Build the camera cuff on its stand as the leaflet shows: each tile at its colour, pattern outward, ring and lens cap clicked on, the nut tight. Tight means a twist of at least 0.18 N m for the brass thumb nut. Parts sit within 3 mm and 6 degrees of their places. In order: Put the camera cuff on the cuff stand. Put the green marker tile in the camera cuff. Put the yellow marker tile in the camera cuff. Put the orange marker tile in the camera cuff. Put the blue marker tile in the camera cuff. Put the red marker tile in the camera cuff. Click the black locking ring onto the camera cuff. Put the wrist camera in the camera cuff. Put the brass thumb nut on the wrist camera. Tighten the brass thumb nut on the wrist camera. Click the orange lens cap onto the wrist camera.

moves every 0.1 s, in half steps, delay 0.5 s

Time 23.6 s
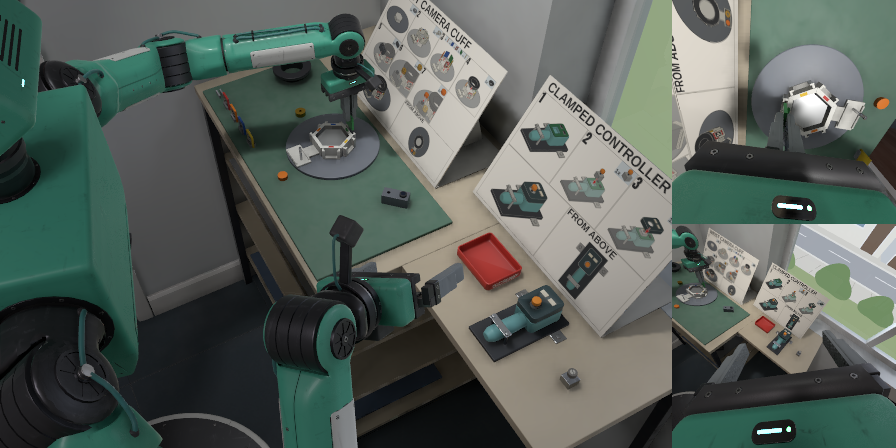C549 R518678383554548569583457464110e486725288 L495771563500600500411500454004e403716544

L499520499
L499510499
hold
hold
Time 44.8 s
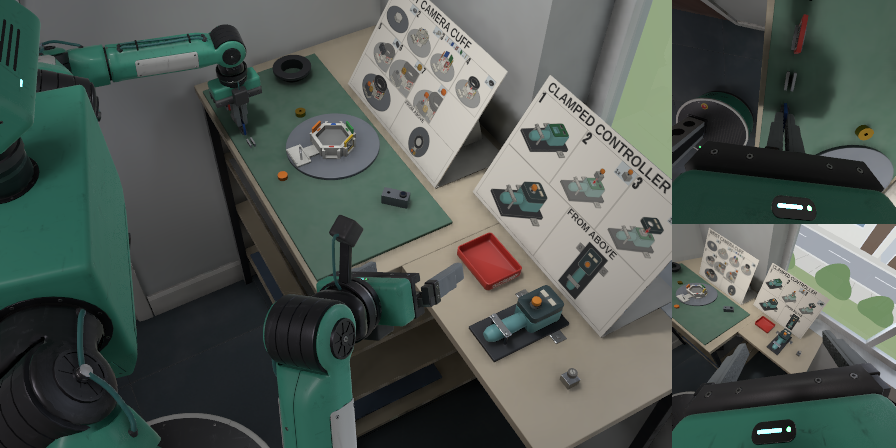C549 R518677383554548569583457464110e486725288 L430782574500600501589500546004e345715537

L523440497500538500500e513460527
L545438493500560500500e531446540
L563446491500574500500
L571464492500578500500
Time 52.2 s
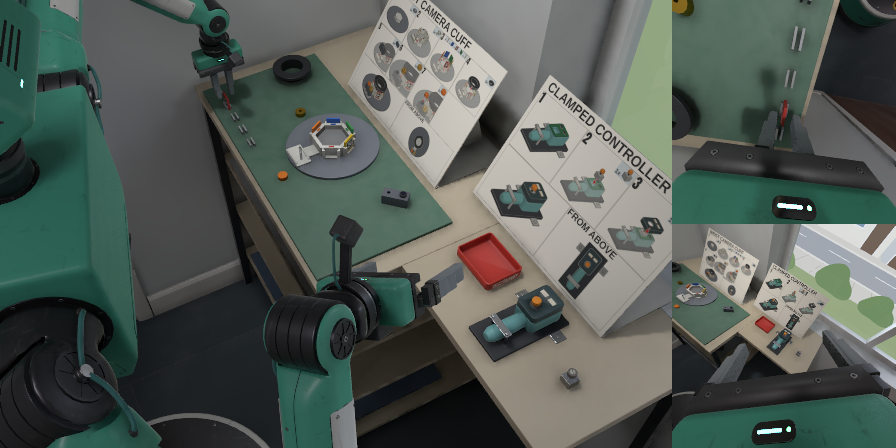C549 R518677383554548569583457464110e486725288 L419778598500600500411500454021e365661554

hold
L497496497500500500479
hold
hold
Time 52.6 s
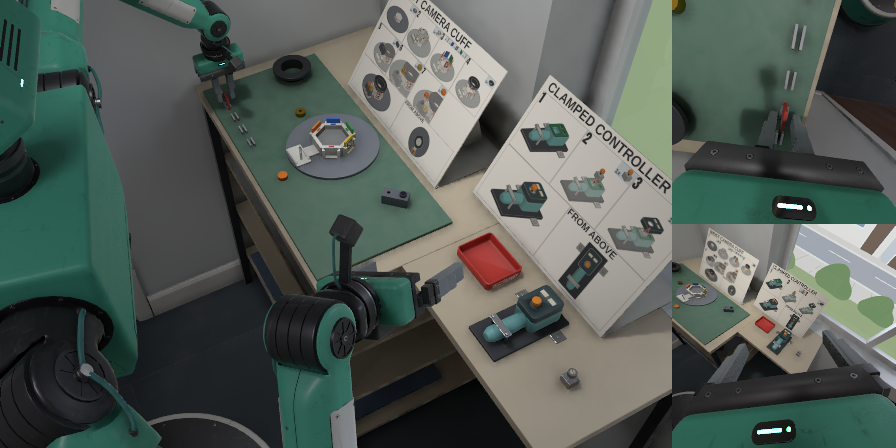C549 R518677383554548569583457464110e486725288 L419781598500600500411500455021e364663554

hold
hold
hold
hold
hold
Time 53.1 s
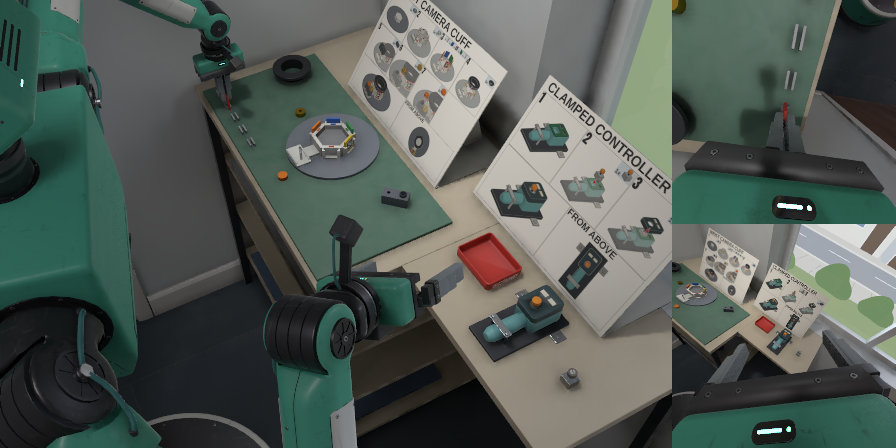C549 R518677383554548569583457464110e486725288 L419781598500600500411500455004e364663554

L500476497501498499500
L505456491501494499500
L529440475500484500500
L553440453499474501500
L573450440499468501500
L583468433500464500500
L586482430500460500500
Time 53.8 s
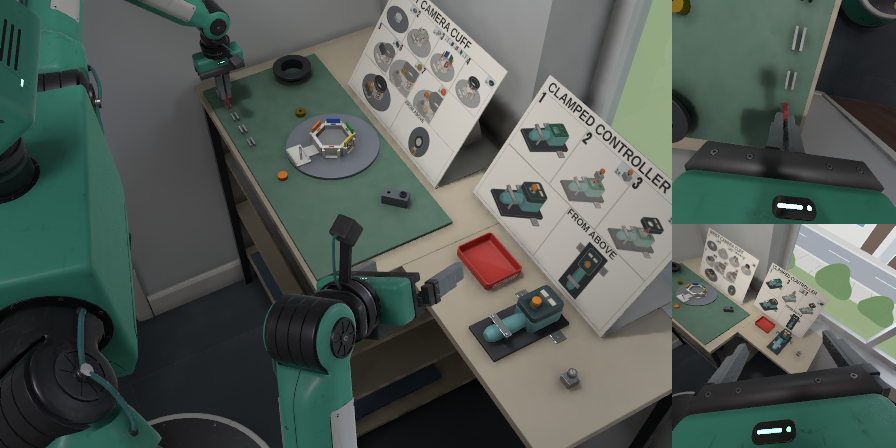C549 R518677383554548569583457464110e486725288 L419778598501600501412501453004e364662554

L589486430500456500500
L589488430500454500500
L587490431501454499500
L589492430501454499500
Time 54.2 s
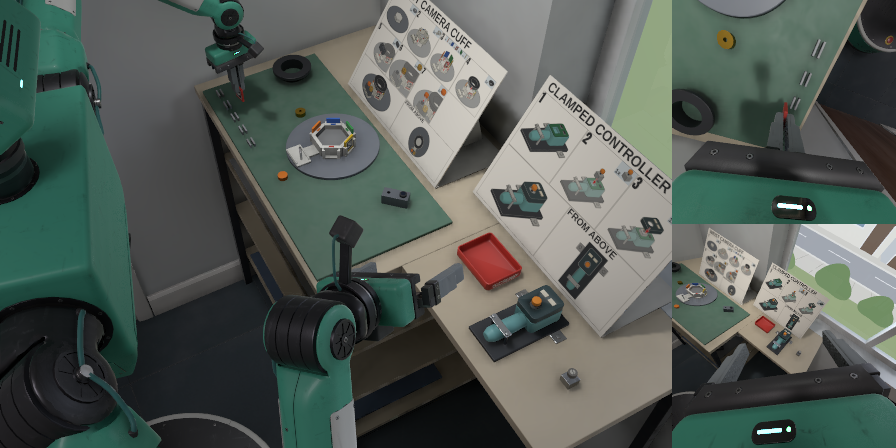C549 R518678383555548569583457464110e486725288 L432767587500600500422500437004e366655554

L593496428501454499500
L594500427500458500500
L591504427500462500500
L583508433501466499500
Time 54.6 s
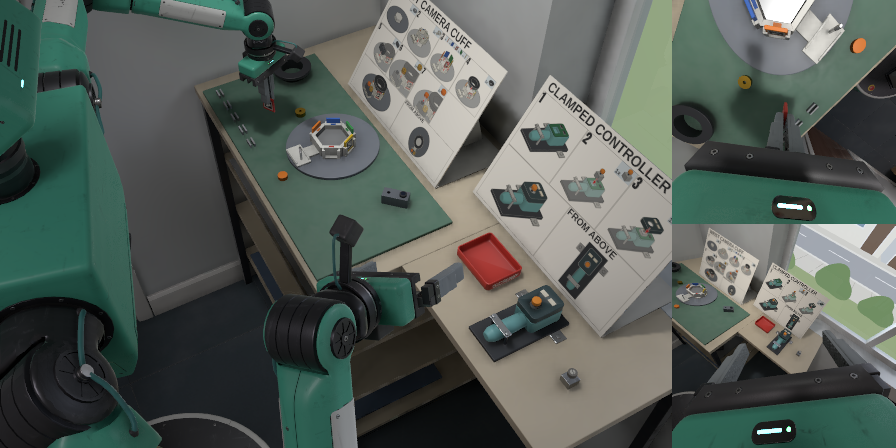C549 R518677383554548569583457464110e486725289 L451765573500600500446500416004e364676554

L569516442501472499500
L546522461500482500500
L523522478500490500500
L507514490
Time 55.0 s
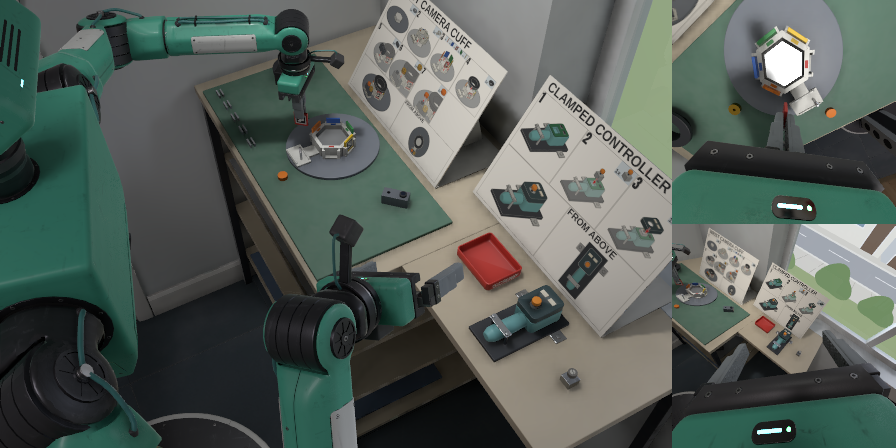C549 R518678383555548569583457464110e486725288 L470765558500600500477500403004e375706550

hold
hold
hold
hold
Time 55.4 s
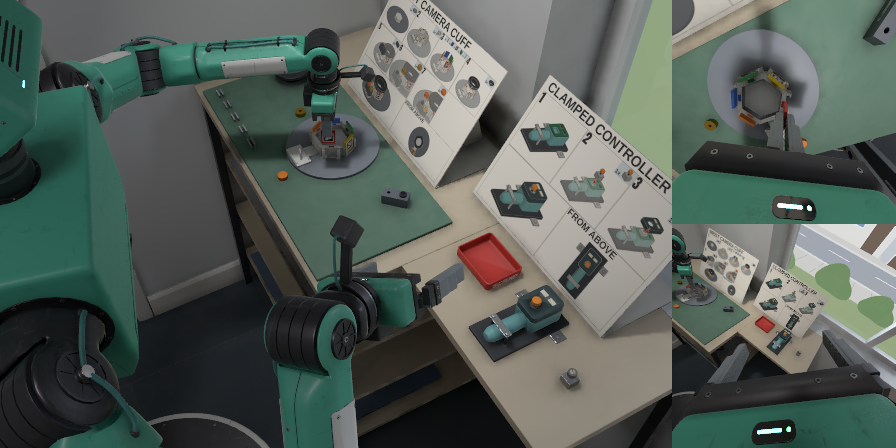C549 R518678383554548569583458464110e486725288 L484769548500600500494500400004e390719544

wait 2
L499504499
L500510500501498499500
L499510499
L499510499
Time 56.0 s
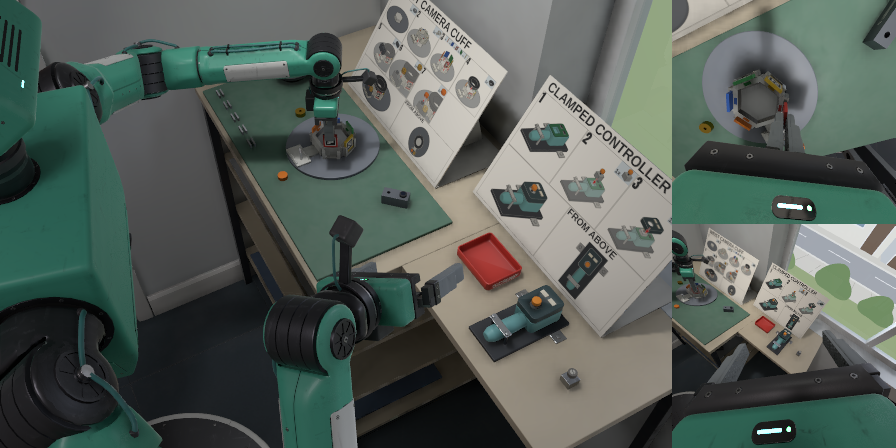C549 R518678383555548569583457464110e486725288 L484771547500600500495500400004e391720543

L499514499
L499520499500500500500
L497522497
L497520497
L499512499
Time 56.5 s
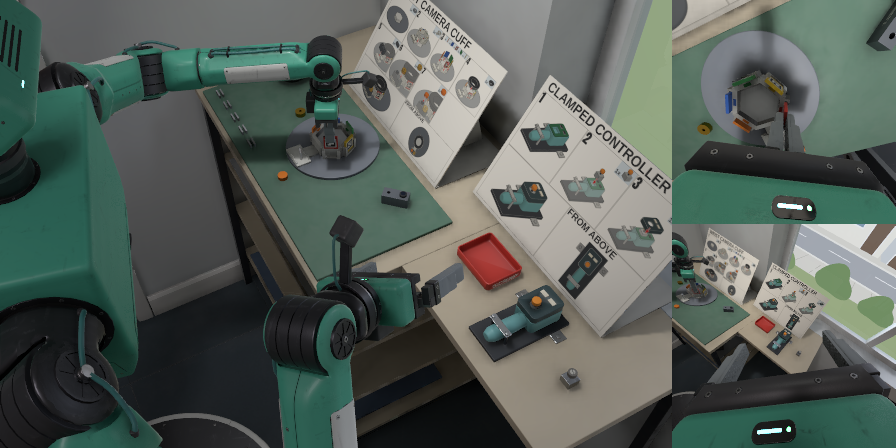C549 R518678383554548569583457464110e486725288 L484773547500600500496500400004e391721543

hold
hold
hold
L499498499500500500514
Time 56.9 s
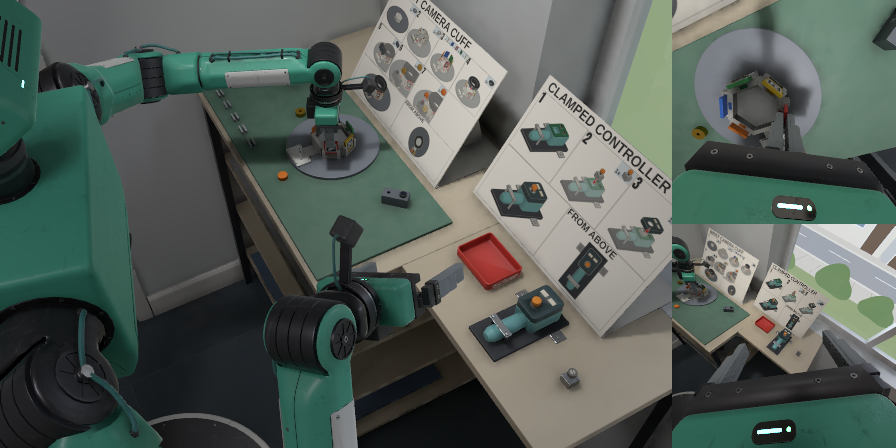C549 R518678383554548569583457464110e486725288 L484777547500600500496500400004e391722542

hold
hold
hold
hold
hold
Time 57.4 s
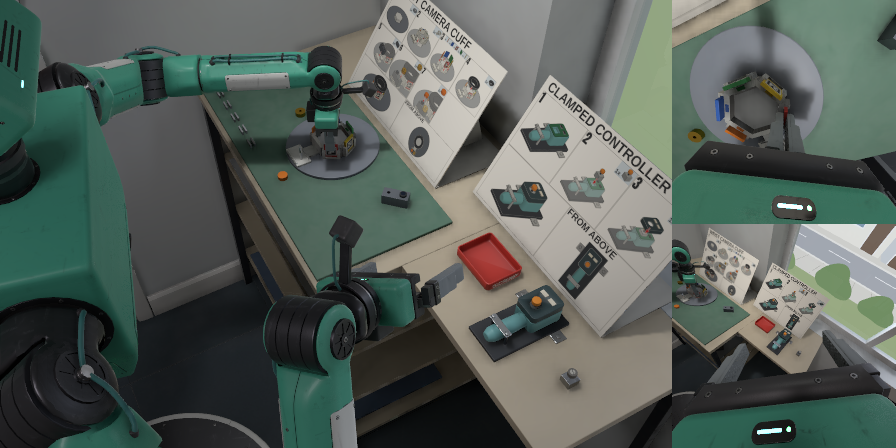C549 R518677383554548569583457464110e486725288 L484779547500600500496500400004e391723542

L496476504501498499500
L492456517503492497540
L482454551507482496540
L471468583510474493540
L465480601510466490540
L463488606511462488540
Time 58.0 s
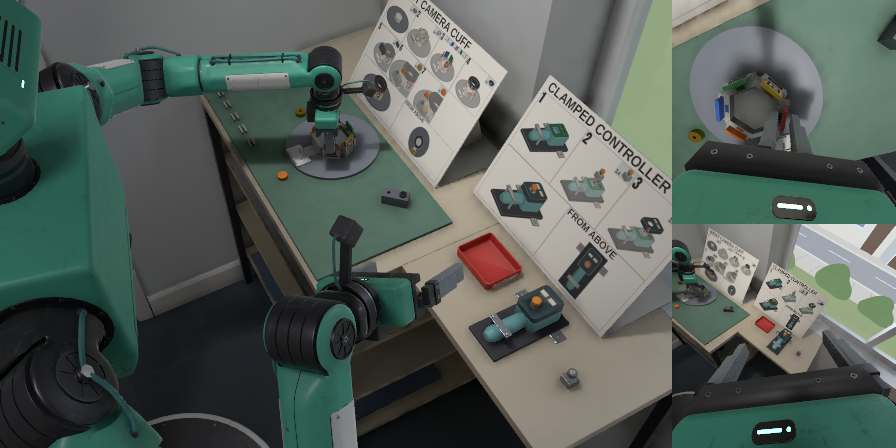C549 R518677383554548569583457464110e486725288 L484779547500600500496500400018e391723542

L465494604514460485530
L465496604515458484500
L465496604512456481500
L463498606511456480500
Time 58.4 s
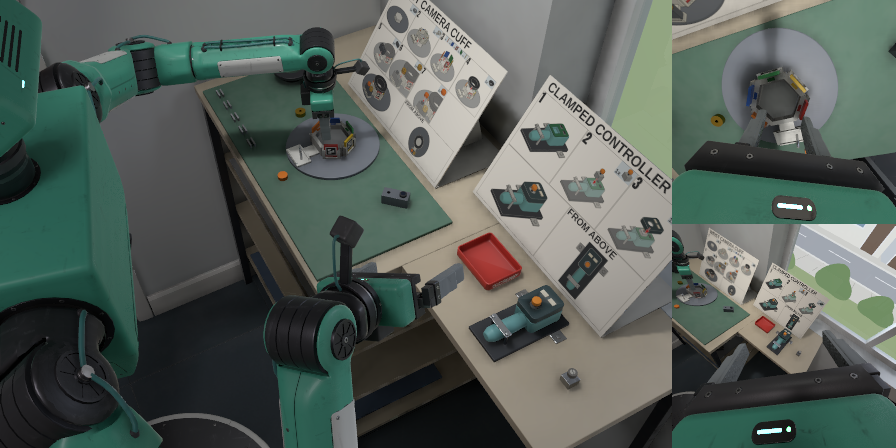C549 R518677383554548569583457464110e486725288 L481771557504600505508505400059e386717545

L465500604511456480500
L465502604512458478500
L466504603509462479500
L465508601508464480500
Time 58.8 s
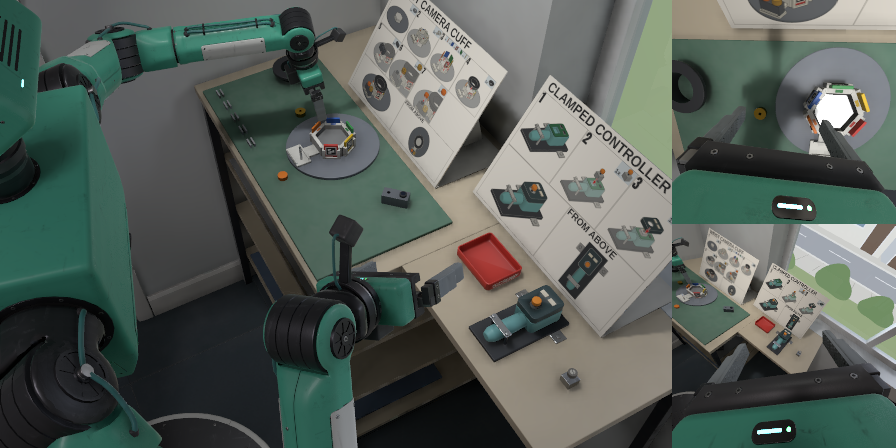C549 R518677383554548569583457464110e486725288 L474770580511598516537511408110e378712548

L468514591507470481500
L474518577507476484500
L483522550505484489500
L491520524503492494500
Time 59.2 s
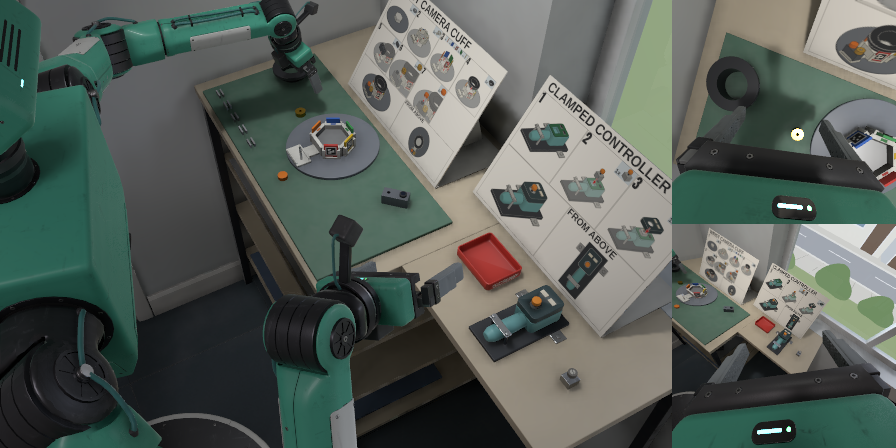C549 R518677383554548569583457464110e486725288 L466770603518594528566509426110e372710548

L496512507
L499502499501498499500
hold
hold
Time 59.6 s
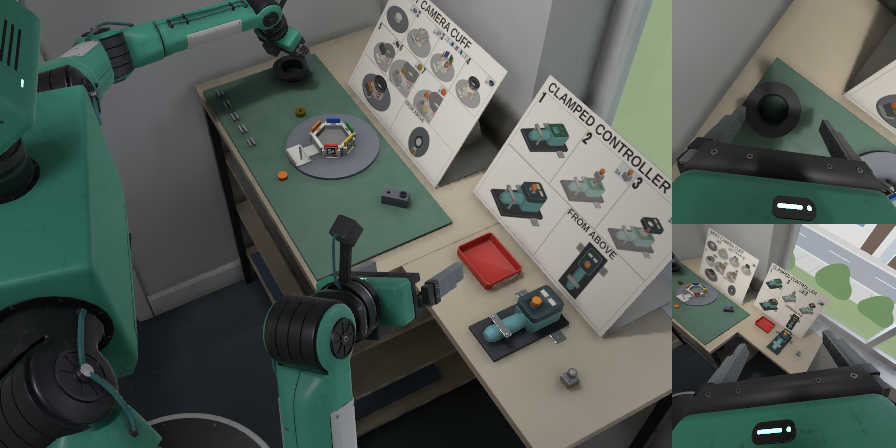C549 R518677383554548569583457464110e486725288 L459773624523590536582502443110e373713547

hold
hold
hold
L497512497
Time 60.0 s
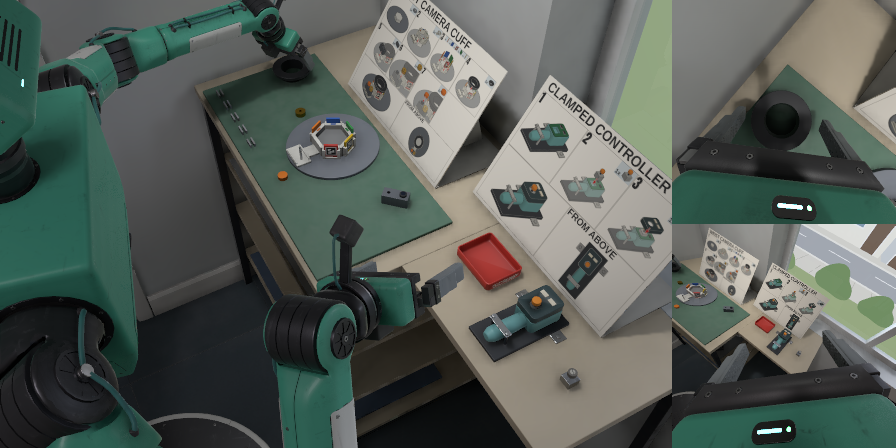C549 R518677383554548569583457464110e486725288 L458777627524589538584500446110e375715546

L496524499
L496528499
L499522499
L498512496
hold
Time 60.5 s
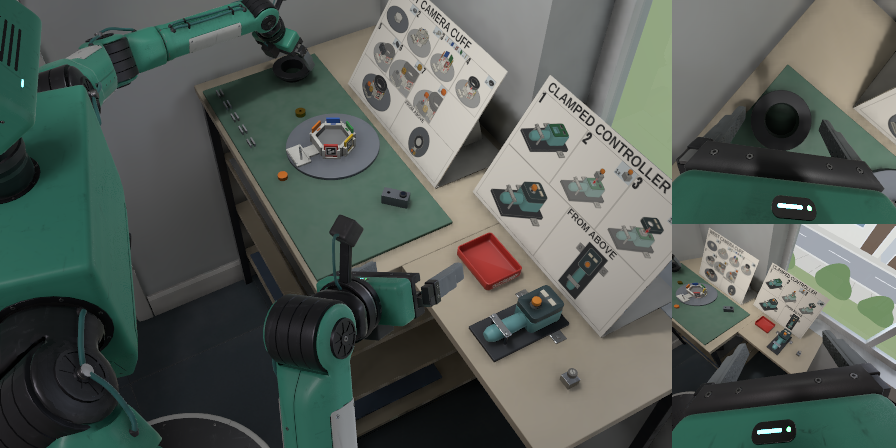C549 R518677383554548569583457464110e486725288 L458777627524589539585500447110e375715546

hold
hold
L499498499501502499475
hold
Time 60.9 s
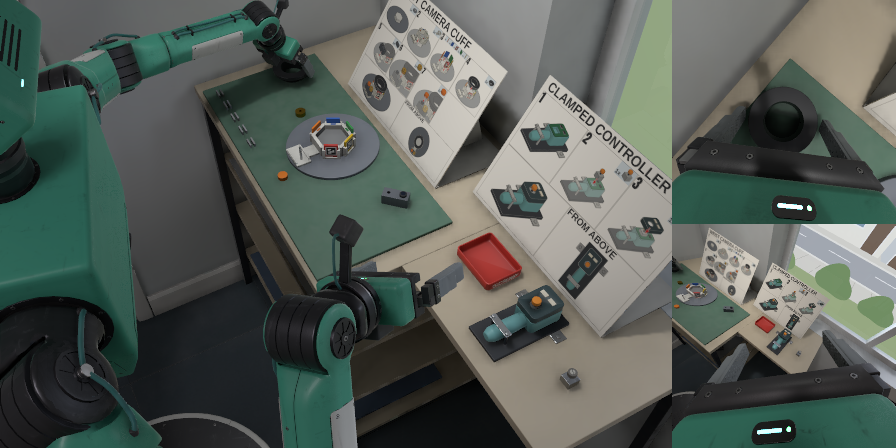C549 R518677383554548569583457464110e486725288 L458783627524589538585500447110e376718545

L497498497500500500500
hold
hold
hold
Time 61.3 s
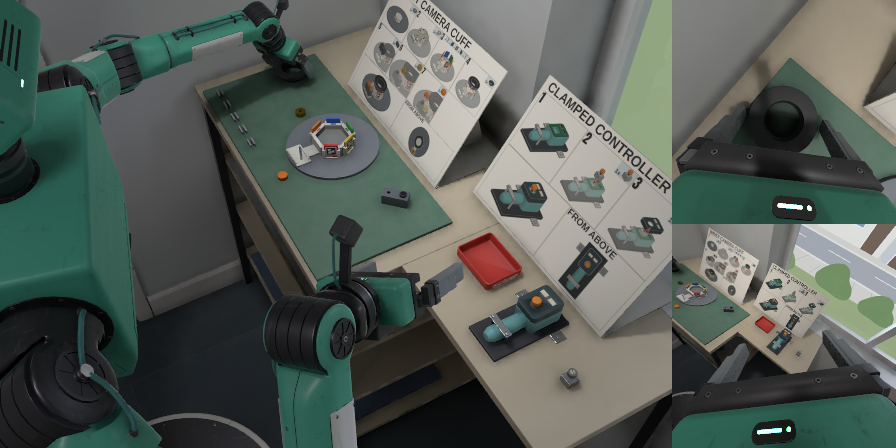C549 R518677383555548569583457464110e486725288 L458783627525589539584500446110e376718544

L498474496500504500500
L501450490500510500500
L509432470500518500500e472460515
L518428446500526500500
L528436424500534500500
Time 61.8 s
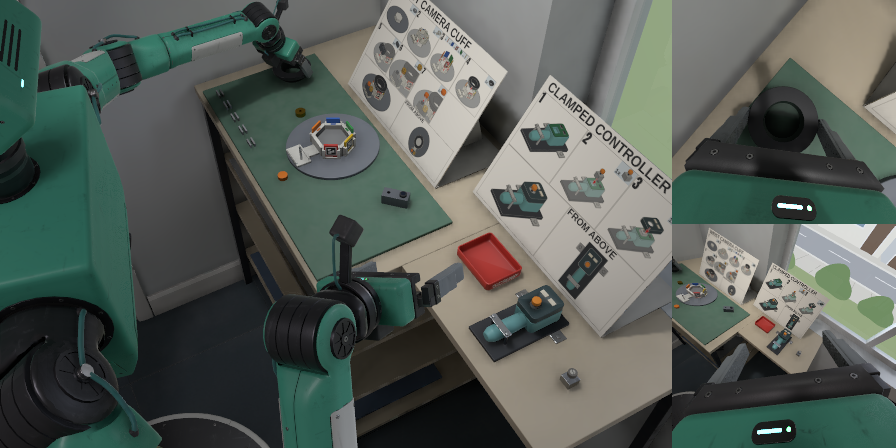C549 R518677383554548569583457464110e486725288 L458783627525589539584500446099e376718544

L534454409499540499500
L537470403499542499500
L538478399500544500500
L538486396499546501500
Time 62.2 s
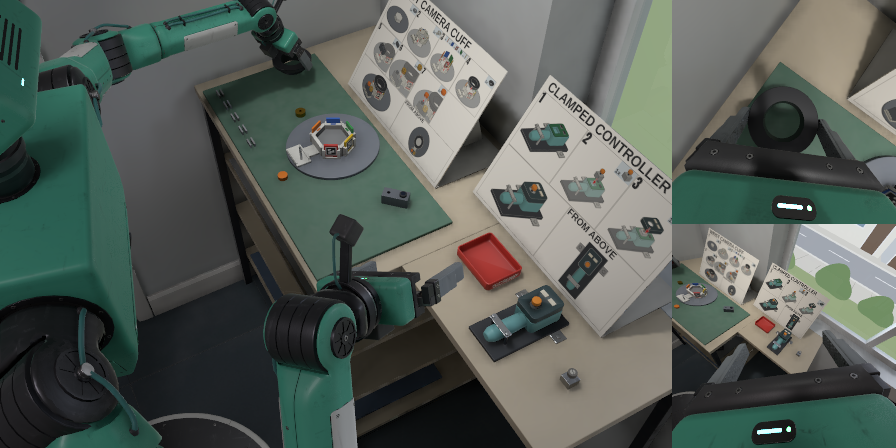C549 R518677383554548569583457464110e486725288 L459773624528589537579500438099e372713546

L538490396499546501500
L538494396499544499500
L540496394499544499500
L537500397500542500500
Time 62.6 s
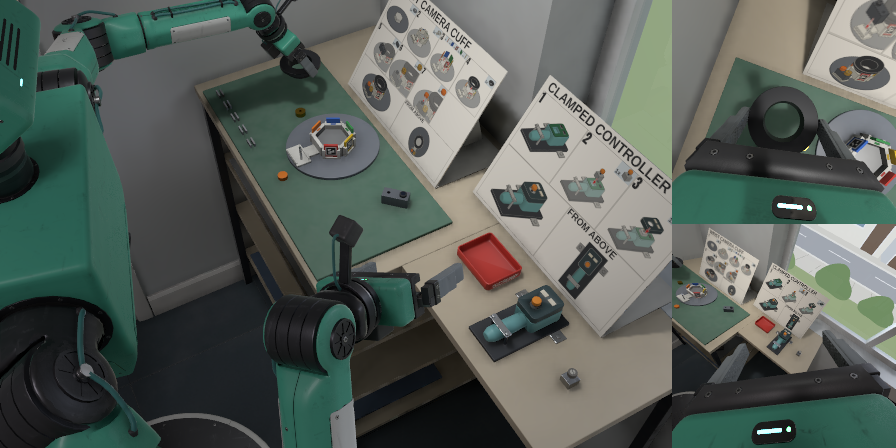C549 R518677383554548569583457464110e486725288 L467764605538589527558500418099e364706548

L537504400500538500500
L532512409499532499500
L526518426499524499500
L516522449499518499500
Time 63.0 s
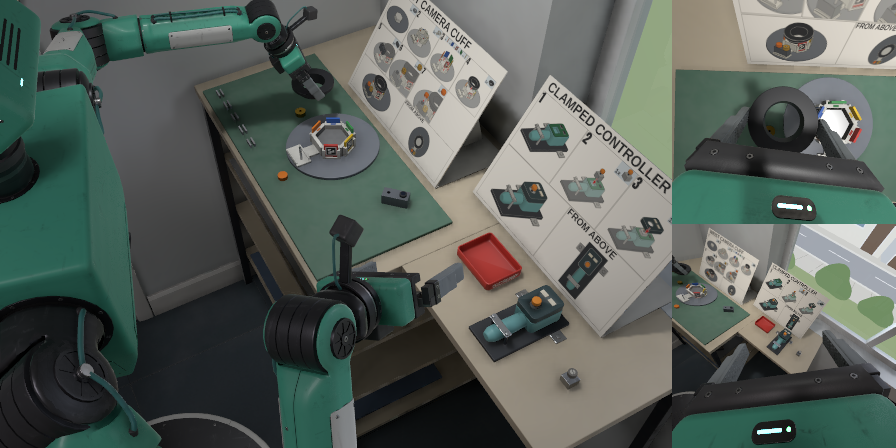C549 R518677383555548569583457464110e486725288 L476763583544589513528500404099e363705548

L508520471500510500500
L503512489
hold
hold
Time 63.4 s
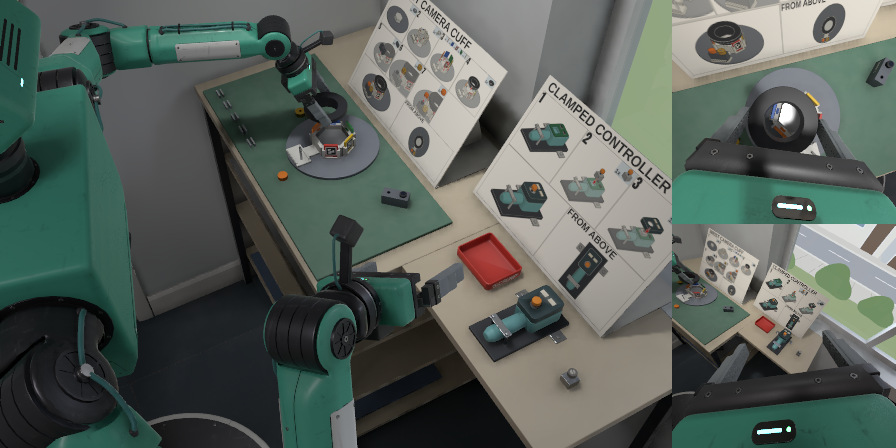C549 R518678383554548569583457464110e486725288 L483766563546589501502500400099e366709547

hold
hold
hold
hold
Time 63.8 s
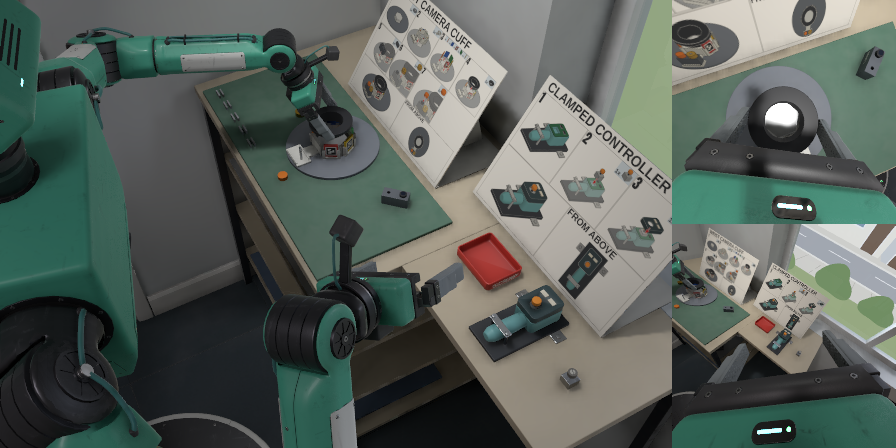C549 R518677383554548569583457464110e486725288 L485770558546589498496500400099e368713545

L499506499500502497500
L500514500501502496500
L501518499
L500518497
L500516497
L499514499
L500512497
L503516497
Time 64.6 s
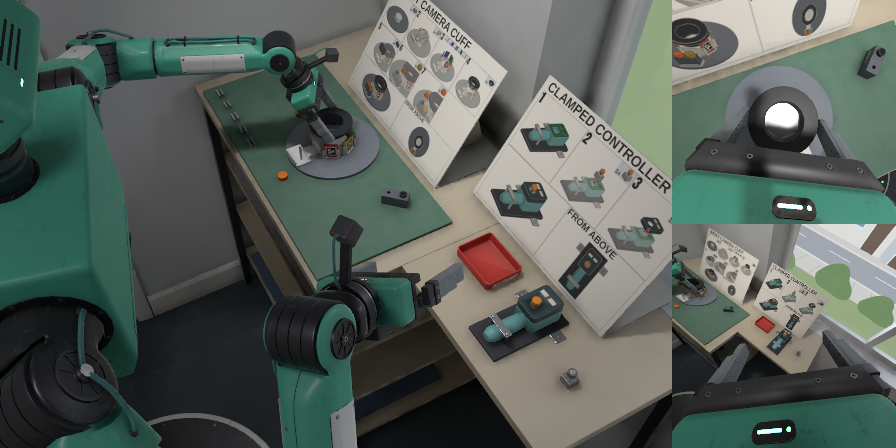C549 R518678383554548569583457464110e486725288 L486771559547588498495500400099e368714545

L503522497
L504530498
L504530498
L504526498
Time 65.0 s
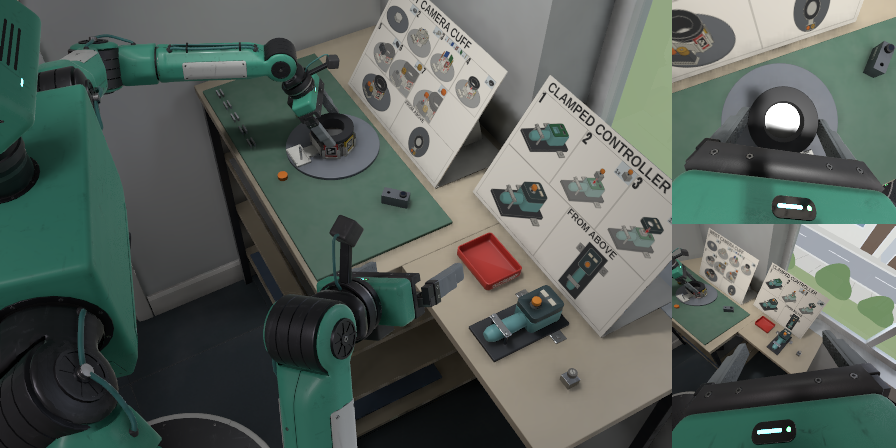C549 R518678383554548569583457464110e486725288 L486775559547588498495501400099e369717544

L501514499
L499502499
L497496497
L497490497
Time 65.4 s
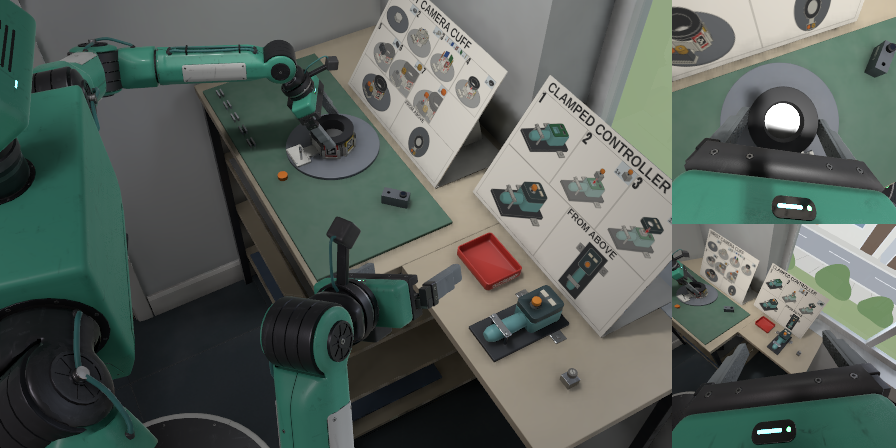C549 R517677382555547569583457464110e486725288 L486776559548588498496501400099e369718543

hold
hold
hold
hold
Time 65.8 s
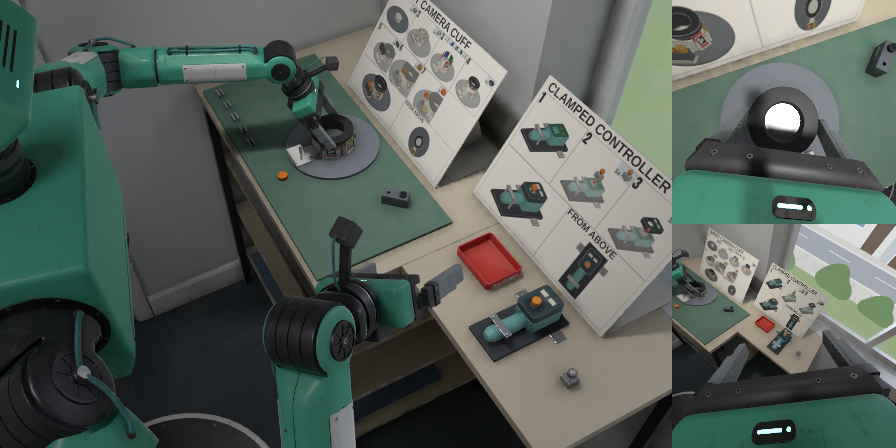C549 R518678383554548569583458464110e486725288 L486776559547588499496501400099e369717544

L499496499
hold
hold
L499500499
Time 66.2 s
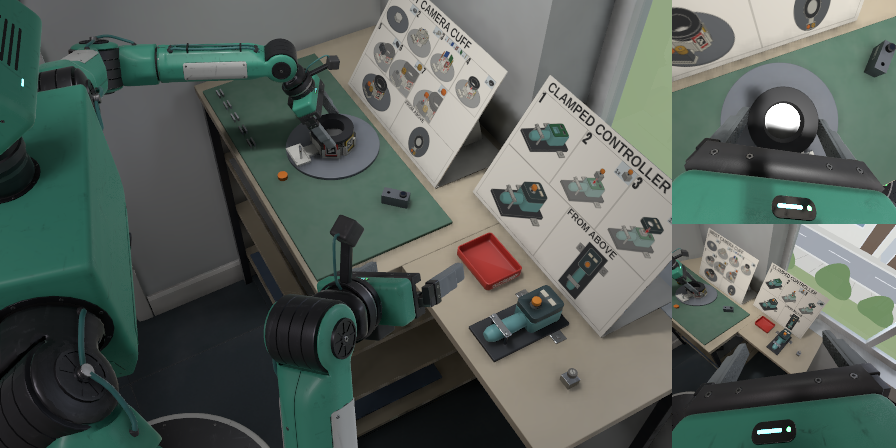C549 R518677383555548569583457464110e486725288 L486775558547588498495500400099e369716544

L499502499
L499502499
L497500497500500500511
hold
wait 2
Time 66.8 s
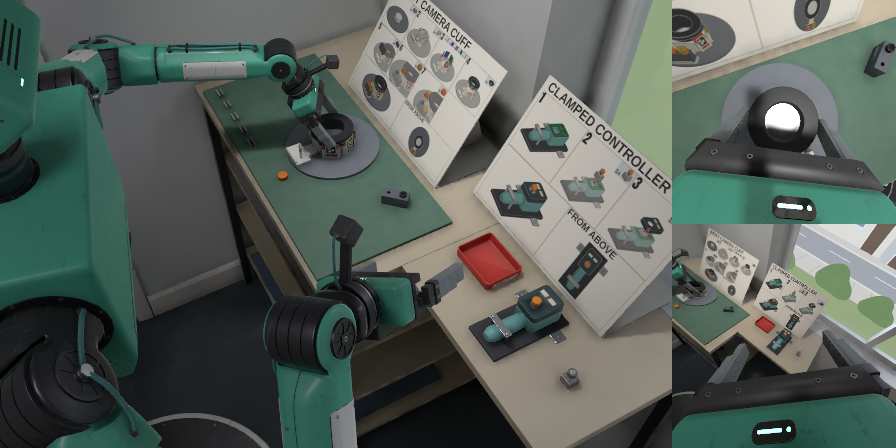C549 R518677383554548569583457464110e486725288 L486775559547588498495501400099e369716544

hold
hold
L500476497501504501500
L504456490503512503468
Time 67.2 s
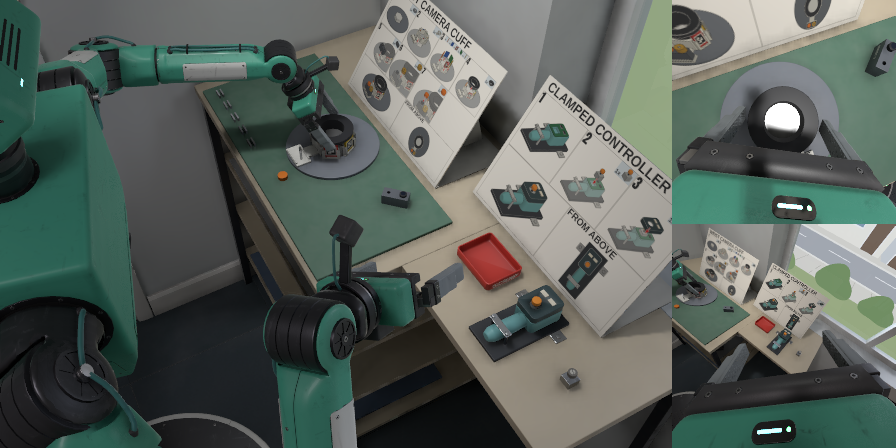C549 R518677383554548569583457464110e486725288 L486776559547588498495500400110e369717544

L523454467507532510500
L538466442512552517500
L549476434512562517500
L548488432510568515500
L544494437506570514500
L539496438505570513500
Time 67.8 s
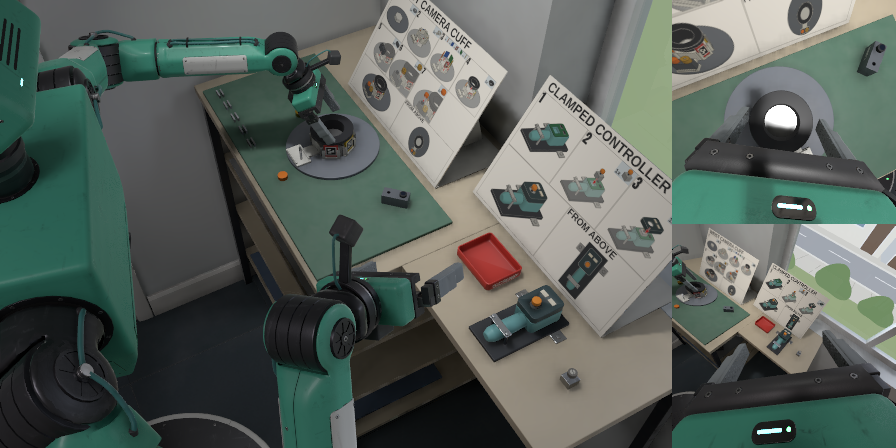C549 R518677383555548569583457464110e486725288 L487771557545589496489502401089e369715545

L538500440502570510500
L539502441497570509500
L539502441494572506500
L541504439492572503500
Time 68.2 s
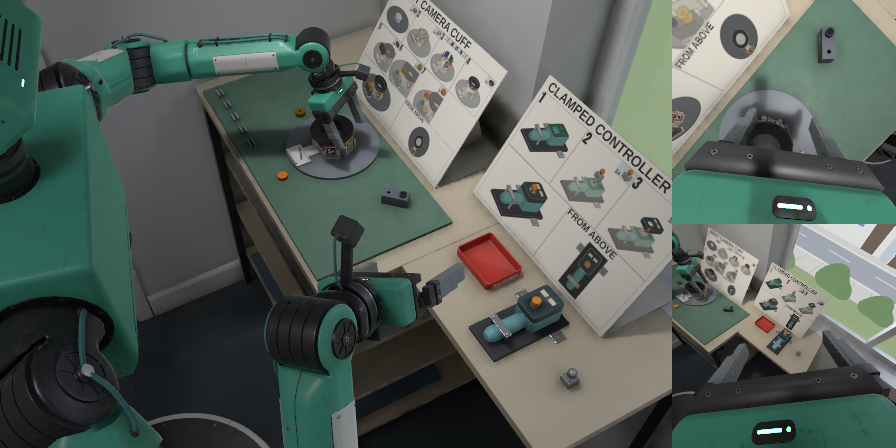C549 R518678383554548569583458464110e486725288 L497767543530594486444505417078e385717545

L542508438487570502500
L542512438486566500500
L538520442486560498500
L533528451486552498500
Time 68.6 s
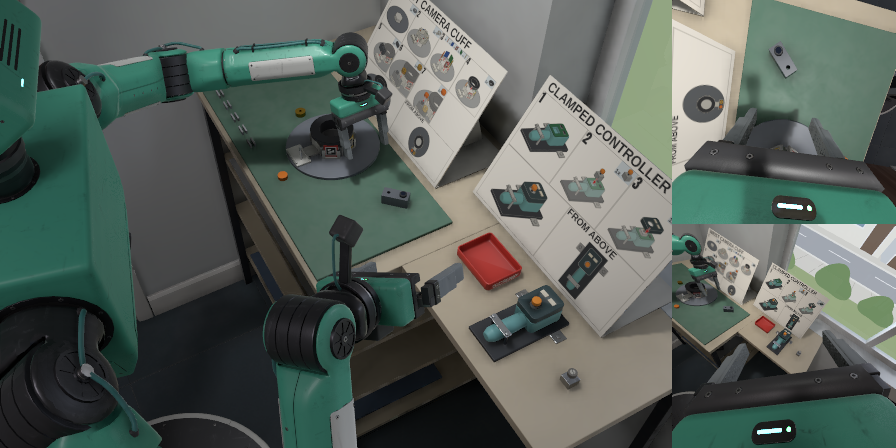C549 R518677383555548569583457464110e486725288 L506768531512596474410499457078e404721541

L520530467489536497500
L508526483493522499500
L500516494
L499504499499502499500
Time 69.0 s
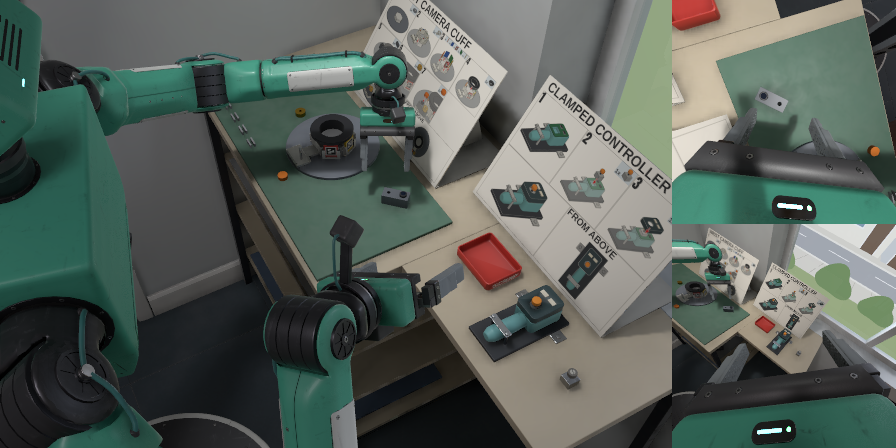C549 R518678383555548569583457464110e486725288 L515770518495593463400497507078e423722534

hold
hold
L497498500501500499500
hold
